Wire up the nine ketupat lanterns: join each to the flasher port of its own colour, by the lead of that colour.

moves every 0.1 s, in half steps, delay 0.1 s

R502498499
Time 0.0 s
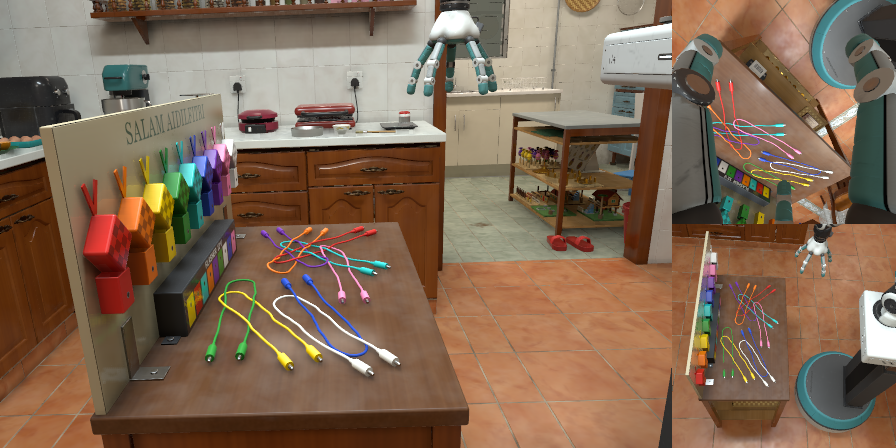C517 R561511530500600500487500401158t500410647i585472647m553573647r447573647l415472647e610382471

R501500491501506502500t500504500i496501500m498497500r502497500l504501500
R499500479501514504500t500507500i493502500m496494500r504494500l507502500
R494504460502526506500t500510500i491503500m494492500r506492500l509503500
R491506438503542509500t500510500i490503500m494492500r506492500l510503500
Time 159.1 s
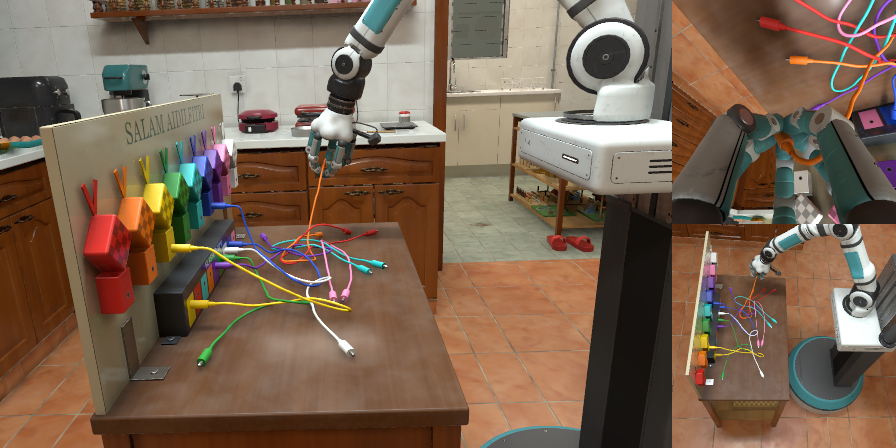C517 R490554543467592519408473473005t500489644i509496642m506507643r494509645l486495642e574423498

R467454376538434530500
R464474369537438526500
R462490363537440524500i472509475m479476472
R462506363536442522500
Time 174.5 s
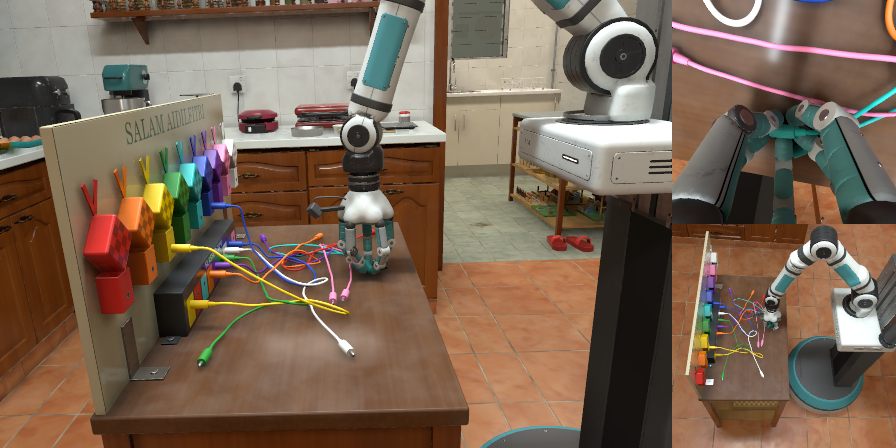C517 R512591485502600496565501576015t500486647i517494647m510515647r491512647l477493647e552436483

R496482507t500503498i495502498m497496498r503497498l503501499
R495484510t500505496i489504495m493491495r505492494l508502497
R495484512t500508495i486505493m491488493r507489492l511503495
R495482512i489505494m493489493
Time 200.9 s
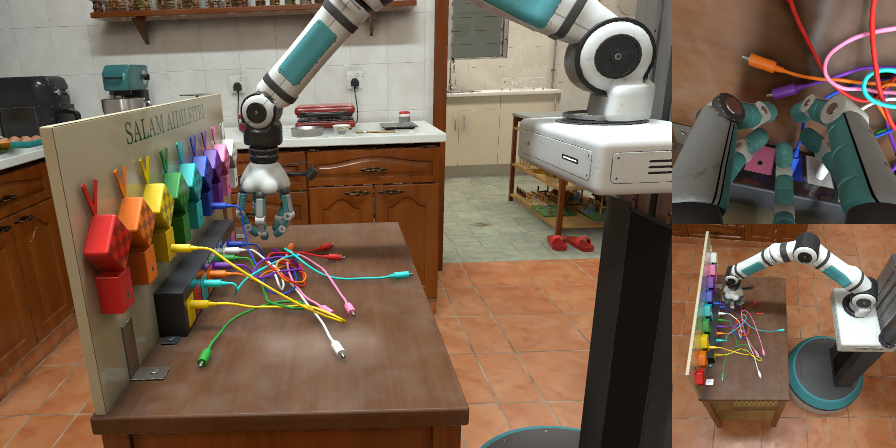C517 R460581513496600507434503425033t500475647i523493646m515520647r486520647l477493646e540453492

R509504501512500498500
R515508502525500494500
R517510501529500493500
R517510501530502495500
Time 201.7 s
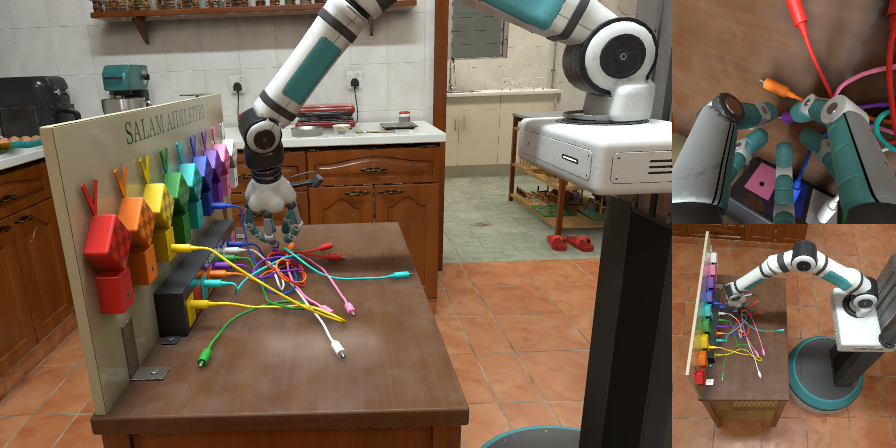C517 R465585515502591540434532432033t500475647i523492646m515520647r486520647l477493646e537455484

R511514501518502497500
R504518501506500500500
R502514501
R501508504
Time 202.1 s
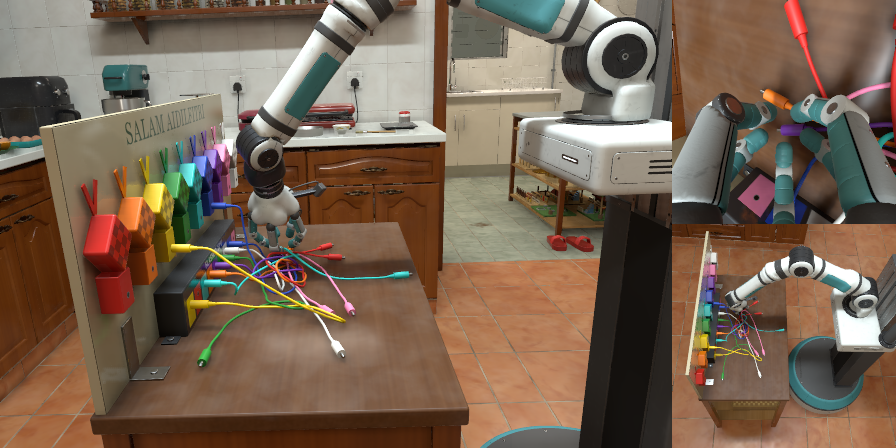C517 R467588515505587550435540436033t500475647i523492646m514520647r486520647l477493646e535459480

R500504513
R497502524
R491500540
R489500552
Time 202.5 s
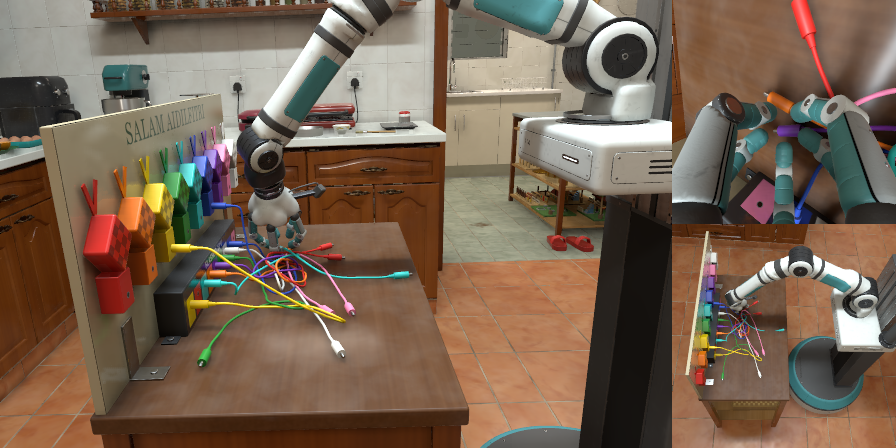C517 R466589518504587550435540436031t500475647i523492646m514518646r486520647l477493646e534461482

R488500558m501503502
R490500555m501504502
R491500547
R493498533
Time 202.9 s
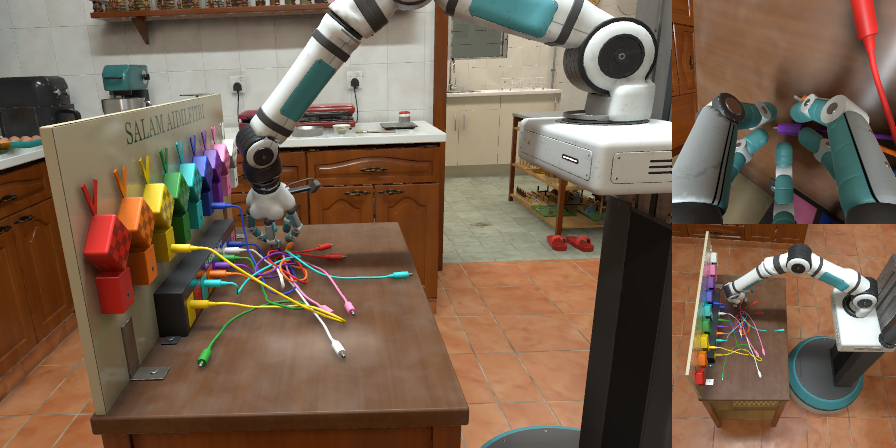C517 R464588530505587549435540436031t500475647i523492646m514518646r486520647l477493646e534463488

R499486517m501505502
R500472506m502504502
R498472501490502503500
R498482499481506506500m500498499
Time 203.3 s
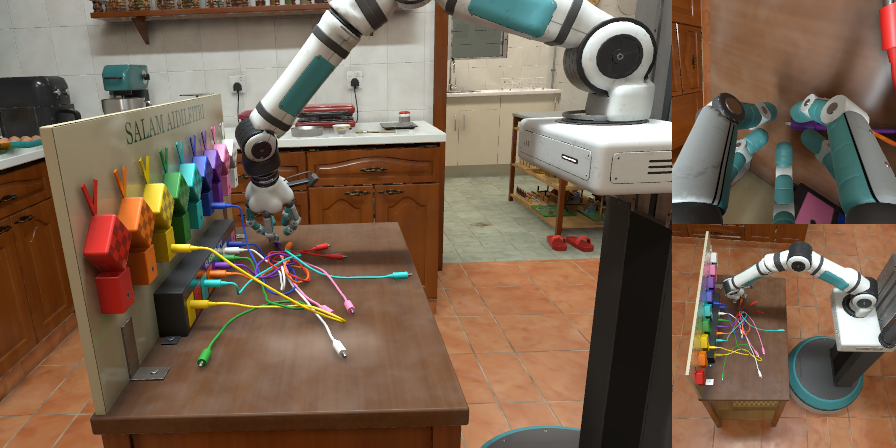C517 R463585533504587549435539435034t500475647i523492646m515522648r486520647l477493646e534462490

R496488501477508507500
R494490502477508507500
R496488499477506507500
R496490499477506507500
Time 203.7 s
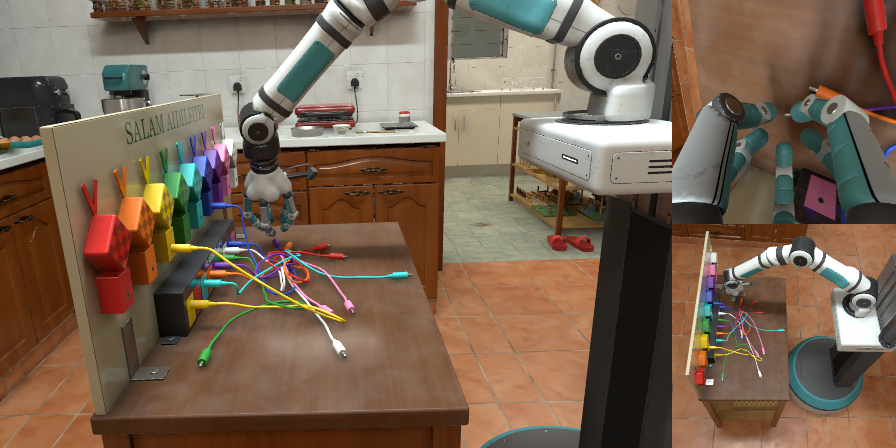C517 R461583532502594533429525434033t500475647i523492646m515520647r486520647l477493646e537459493

R496490501477508507500
R496490501475508508500
R498488499475506508500
R498488501479506506500
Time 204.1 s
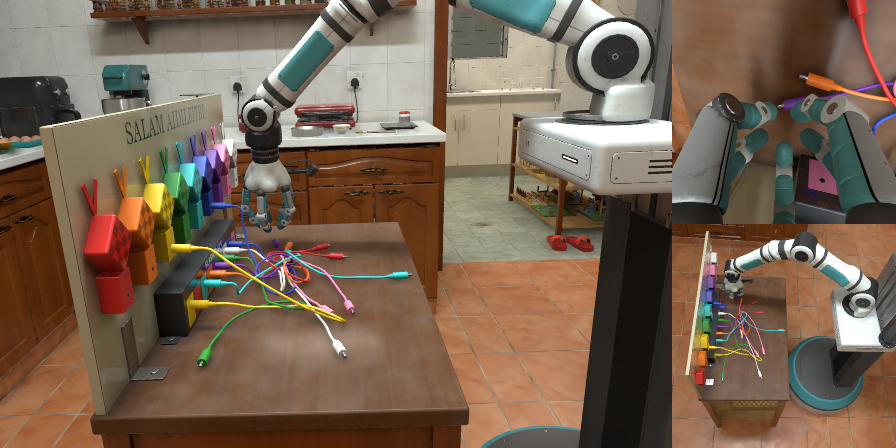C517 R460581532498599516425510435033t500475647i523492646m515520647r486520647l477493646e539458498

R498492501487504504500
hold
hold
hold
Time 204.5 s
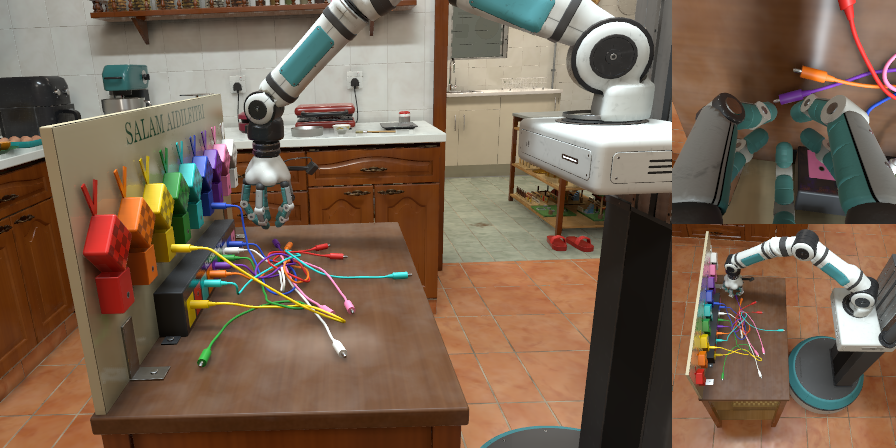C517 R459580531496600508423502436033t500475647i523492646m515520647r486520647l477493646e540457501

hold
hold
R504498499
R503500497
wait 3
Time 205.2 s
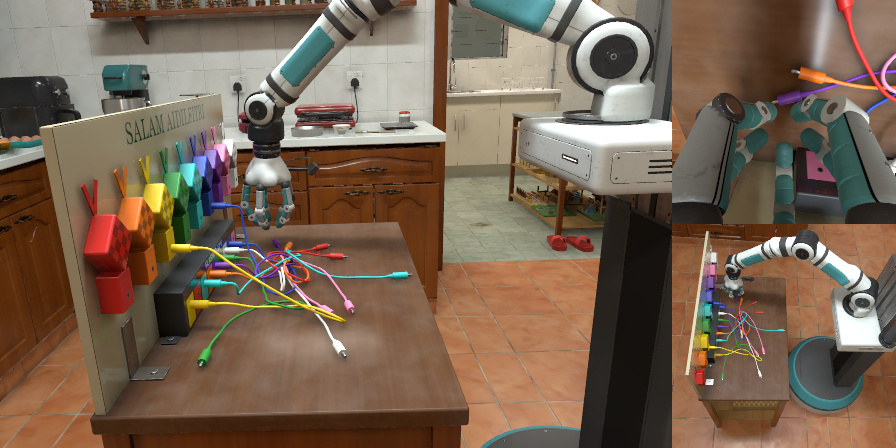C517 R459581531496600508423503436033t500475647i523492646m515520647r486520647l477493646e540457501

R512502492511502495500
R523508485520502492500
R525510480526500490500
R524510482526500490500
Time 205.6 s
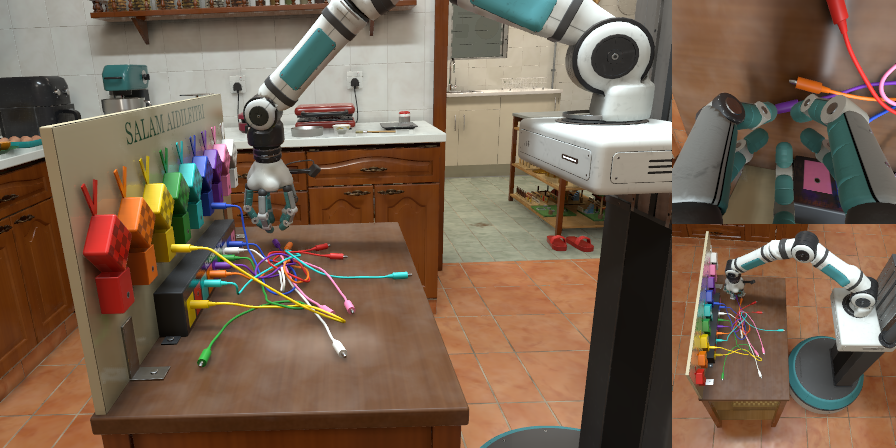C517 R462582529501598518423512437033t500475647i523492646m515520647r486520647l477493646e539457498

R524512482526502490500
R524512482526502490500
R524512482526500490500
R524510484524500491500
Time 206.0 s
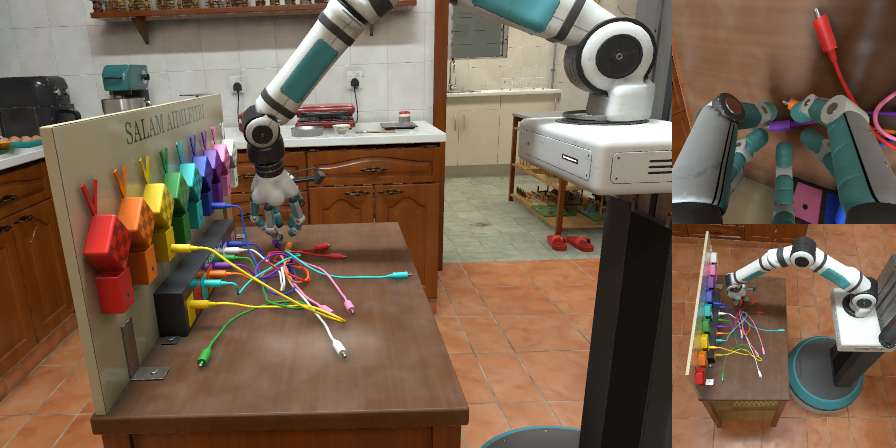C517 R467585526508593537424530442033t500475647i523492646m515520647r486520647l477493646e537457491

R516514491515500493500
R505518496506500498500
R502516501
R501508502
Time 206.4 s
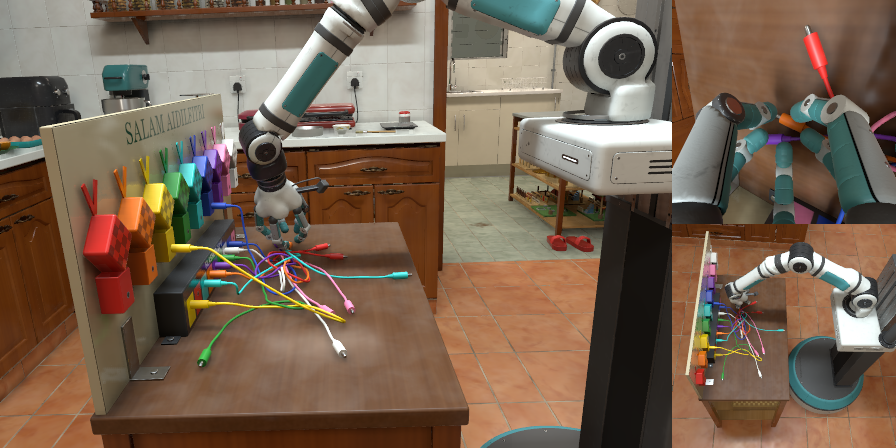C517 R470588524511588545425538445033t500475647i523492646m515520647r486520647l477493646e535460487

R504502507
R508500514
R515500523
R522500531
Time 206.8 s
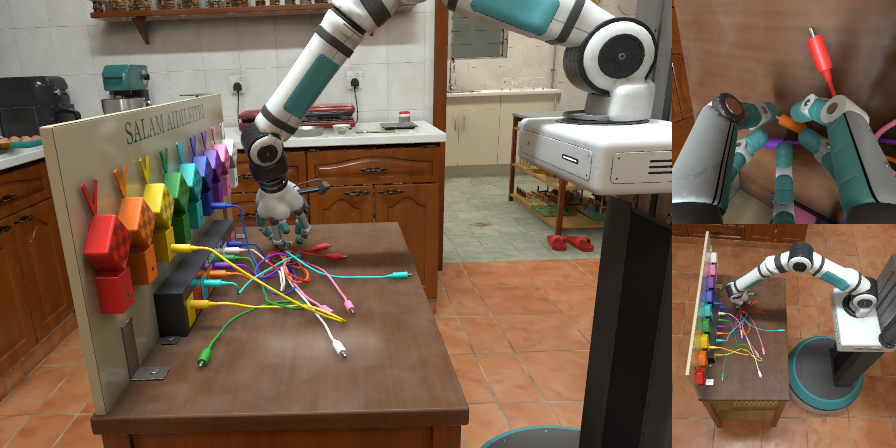C517 R471589526511588545425538445032t500475647i523492646m514519646r486520647l477493646e535461487

R531500532
R537500531m502502502
R539500524m502502502
R537500518
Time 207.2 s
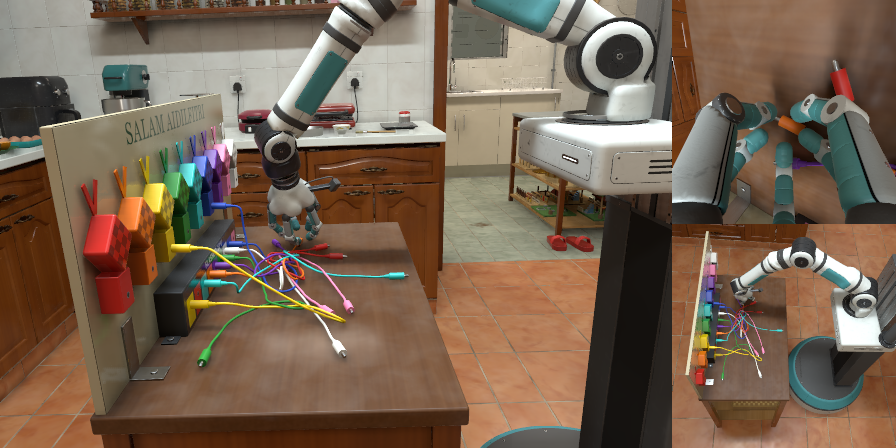C517 R477589532511589545425537445032t500475647i523492646m514519646r486520647l477493646e537458491

R531502512m502503502
R521500508
R510482505
R504470501m499499499
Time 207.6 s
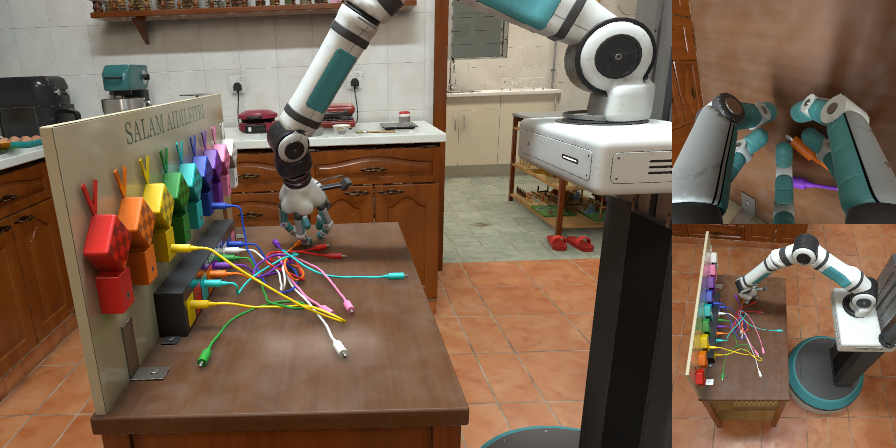C517 R482588534511589545425538445034t500475647i523492646m516522648r486520647l477493646e539455492

R498474499498502501500m499498499
R489486497494502500500
R474490496484502503500
R458490492476502505500
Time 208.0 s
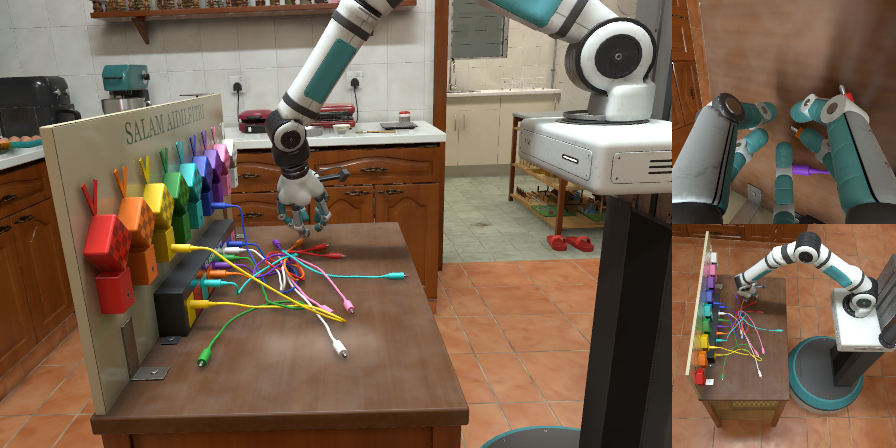C517 R480584534511590542425535444033t500475647i523492646m515520647r486520647l477493646e541452492

R436486488466500512500
R423486486459498517500
R430484490465496517500
R450488492475496514500
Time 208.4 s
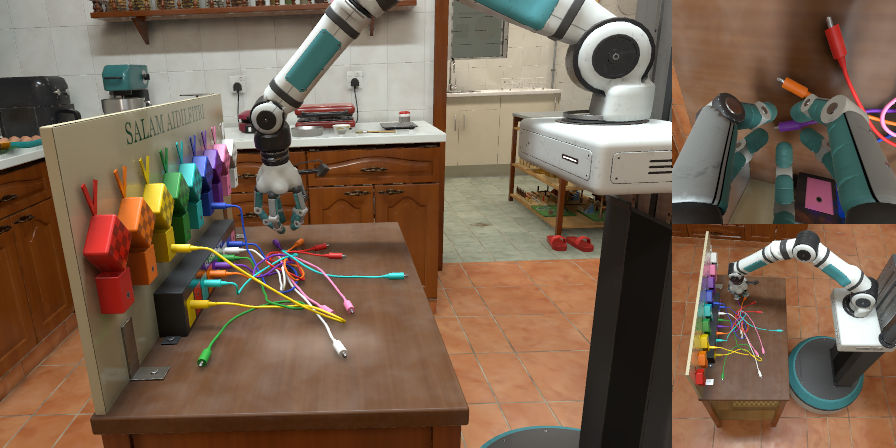C517 R466582530503598518423514438033t500475647i523492646m515520647r486520647l477493646e540455497

R471490494484498509500
R486494496491498505500
hold
hold
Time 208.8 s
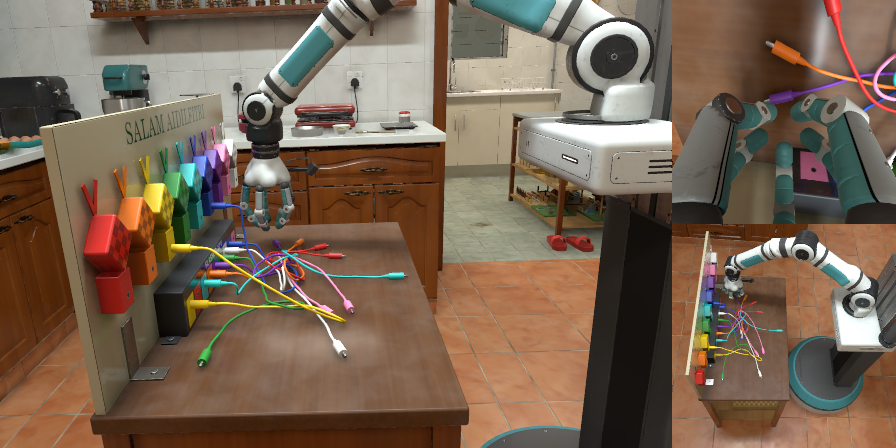C517 R459580529497600508424503436033t500475647i523492646m515520647r486520647l477493646e540457499

hold
R506506500503502503500
R509516501506502505500
R513528502507504504500
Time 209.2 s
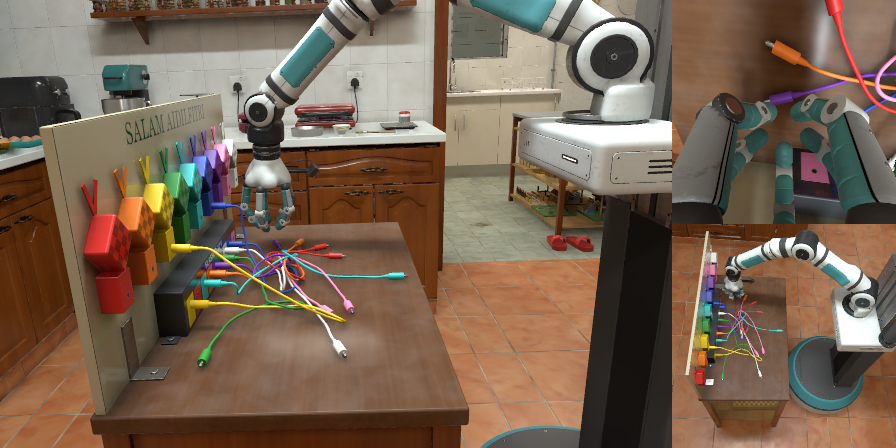C517 R460582529496599509423503436033t500475647i523492646m515520647r486520647l477493646e540457499

R514534504507504502500
R511532503505502503500
R505526503503502503500
R502520501
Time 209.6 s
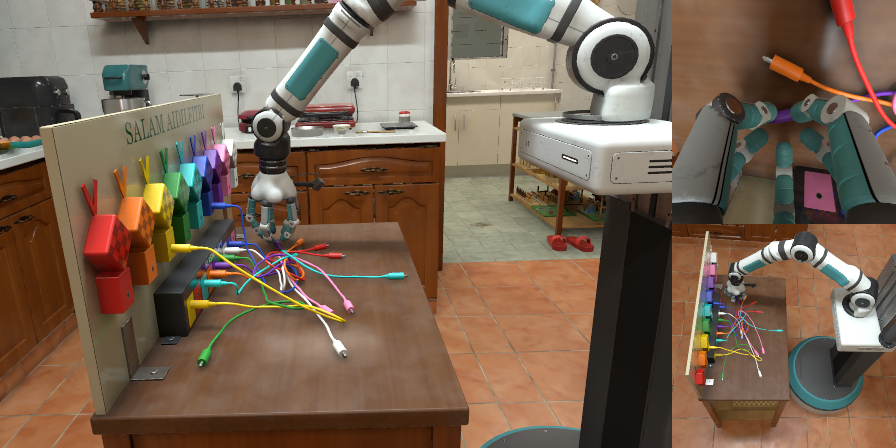C517 R462589530494599514422504438033t500475647i523492646m515520647r486520647l477493646e539458499

R502518499498500499500
R502512501493500496500
R501504504488500495500
R503504503486500496500
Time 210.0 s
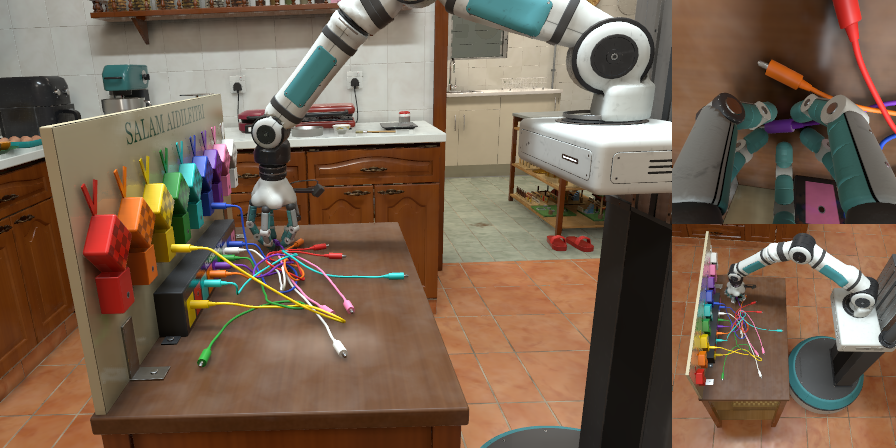C517 R462592530496599511421503438033t500475647i523492646m515520647r486520647l476493646e538461500

R502506501488500495500
R502506501
hold
Rl501500501
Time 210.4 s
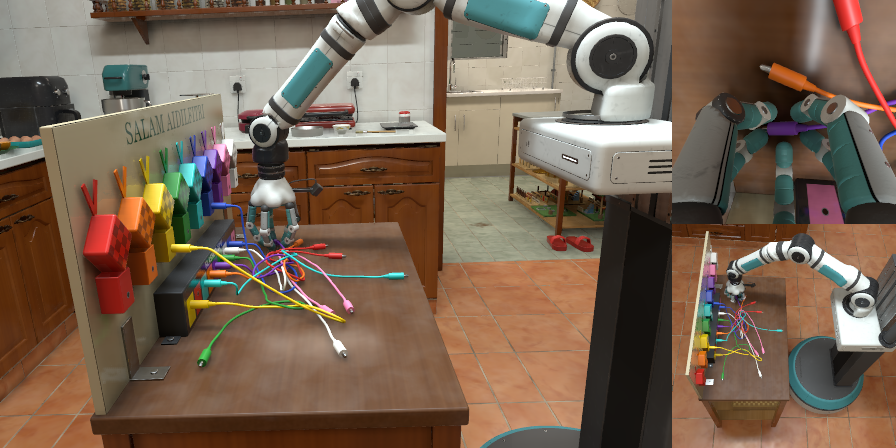C517 R462593530498600505421501438033t500475647i523492646m515519647r486520647l476493646e537464503

hold
hold
hold
Rl501499500
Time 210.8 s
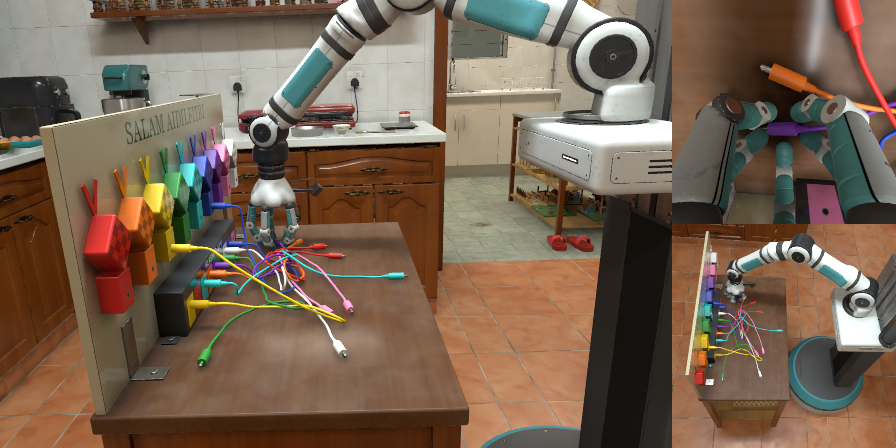C517 R462593530498600504421501438033t500475647i523492646m515519647r486520647l476493647e537464503

R504500499t500503500i498501500m497497499r502497500l502500499
R503500497t500505500i496501500m496496500r503496500
Rt500505500r503496500
R502500501t500505500i496502500m497496500r503496500l501500500
R501500504t500505500i495502500m497496500r503496500
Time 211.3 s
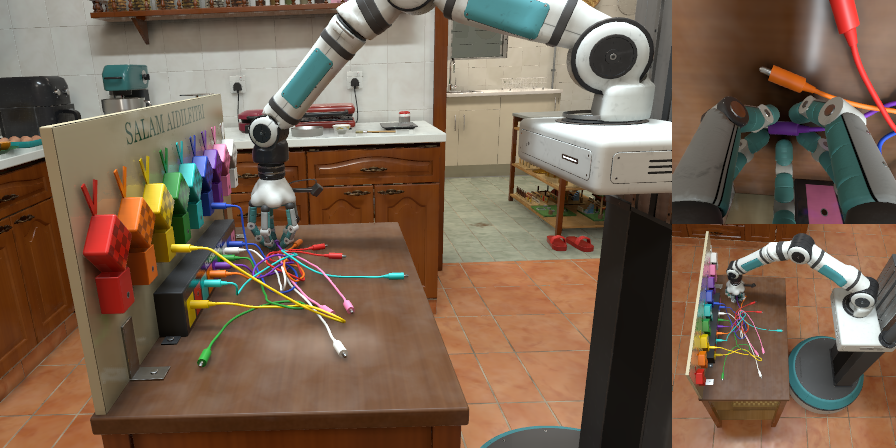C517 R462593530498600504421501438025t500480647i520493647m512517647r488517647l478493646e537464502

R500498506t500505500i500501500m500499500r503496500
R500496506t500500499i501500500r503495500
R501492504t500499499r503495500
R502486499r503495500l500499500
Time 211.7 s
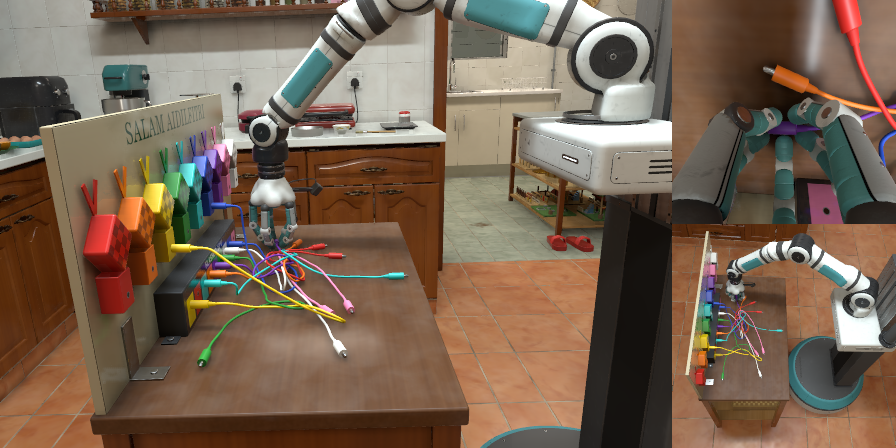C517 R462592531498600504421501438019t500483647i520493647m511516648r491512647l477494647e537464503

R503482497r504495499
R505480494r504495500
R504482493i498501499m499498499r504495501l501500499
R507484489t500504498i493503497m496495497r503495496l506502498
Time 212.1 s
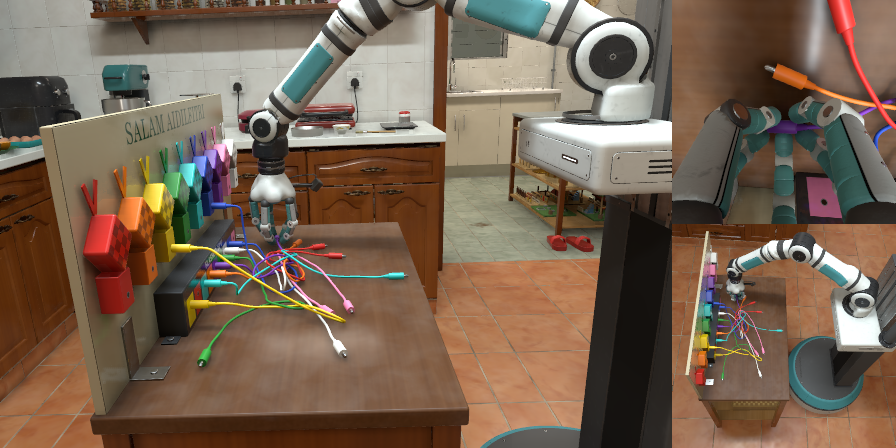C517 R462590530498600504421501438016t500481647i521493647m512516647r494508648l478493647e538462502

R510484486t500507497i489504495m493491495r506492492l510503496
R513482488t500507496i489504494m493491494r506492491l511503495
R517480488t500505498m495493496r504496496
R516482491t500498503i503499503m501502503r499503506l497499503
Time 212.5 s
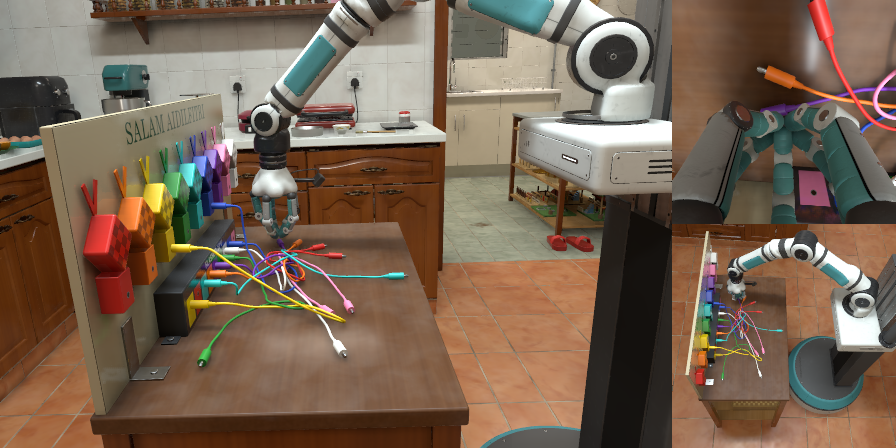C517 R464586528498600505421501438002t500487644i512496643m507510644r499500642l485495644e539458501

Rt500499503i502499504m500501503r500502507l498500504
Rt500501502i501500503m499499502l499500503
Rt500504500i497501501m497496500l503501501
Rt500505500i495502500m496495500l505502500
